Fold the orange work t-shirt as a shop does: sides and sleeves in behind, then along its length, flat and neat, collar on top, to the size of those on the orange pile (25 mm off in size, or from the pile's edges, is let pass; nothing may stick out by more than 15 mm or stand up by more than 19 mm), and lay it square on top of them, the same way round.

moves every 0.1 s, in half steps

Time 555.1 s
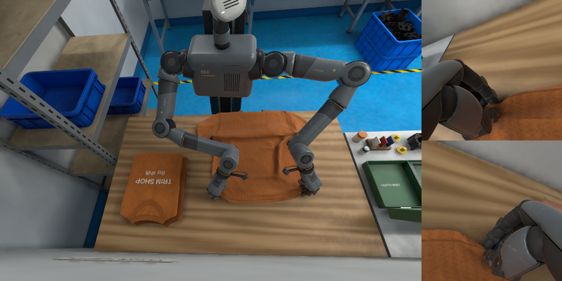C561 R489733306501600500435500424000t518544620i525560625m506557623r487553621e427685373 L592733310500600499436500577000t518453619i525440624m506442624r487445621e620637392

R504508504503500500500r500499500 Lt504474485m500511495r500501500
L497510506i498525489
Rt505530483r500499500 Lr500502500
L498510504m500512495
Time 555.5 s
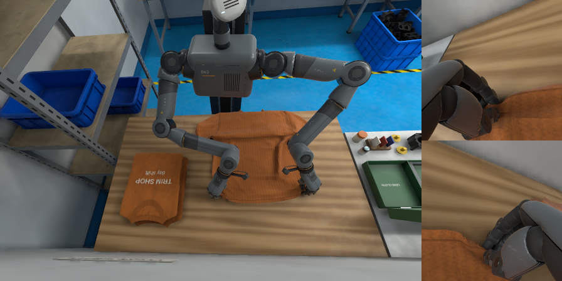C561 R489733306501600500434500425000t517544620i525559625m506557624r487552621e428685373 L591732310500600499436500577000t518453619i525440625m506442624r487447621e620637392

hold
Rm500488495r500499500
R503504500i498474488 L500506503t505473484m500512494
R501496499t505530482 L501498501
R500488497m500488494 L503488497503500500500
R499480496501498501500t505531482r500499500 L506478492503500500500
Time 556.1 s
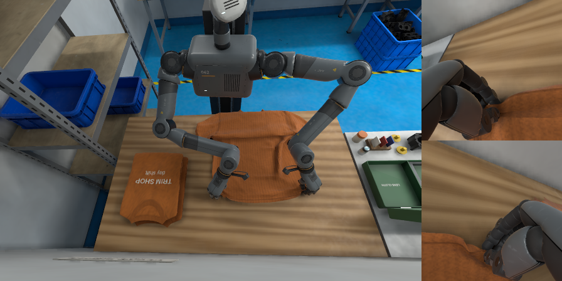C561 R489733306501600501435501424000t516544620i524558625m506557624r487551621e428685372 L591732310499600501436499577000t518453619i525440625m506442624r487447621e621636392

R499478493 L506476489
R500480492m500487494 L505480487
R500484489499500501500i498476488 L505486485499502499500
R501486483499498501500 L505486479
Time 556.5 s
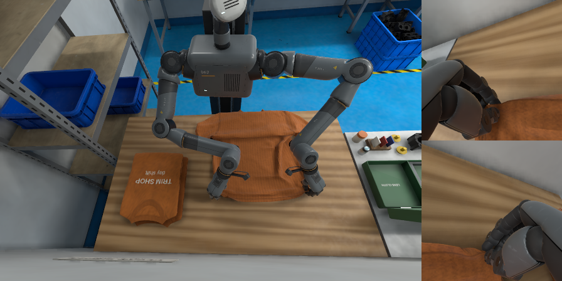C561 R489728304500600501435501424000t515545620i524557624m506557625r487551621e428683371 L593727308499600501436498577000t518453619i525440625m506442624r487447621e620634392

R501486477499498501500 L505486473499502499500
R500486473496498501500 L506488471497502497500
R500488470494498503500 L504490466497504497500
R500490470497496503500 L503490465497504497500
